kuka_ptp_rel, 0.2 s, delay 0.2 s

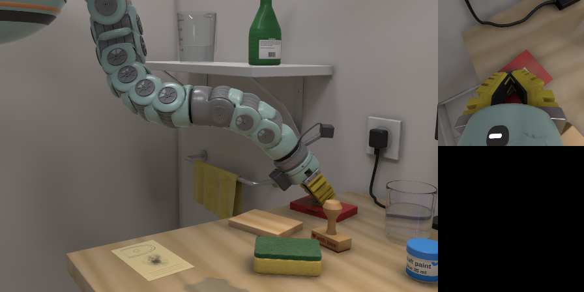R joints 32 4 19 19 54 -18 -28, 565 -314 32, 61 -21 -76, -32 -95 1, 0. Torso joints 624. Camera -98 -963 309, 53 83 -19, 84 -54 0

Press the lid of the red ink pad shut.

PTP_REL {A1 -0.77, A2 -0.08, A3 -0.07, A4 0.13, A5 -2.93, A6 0.11, A7 4.49}
GRIP(0.2)
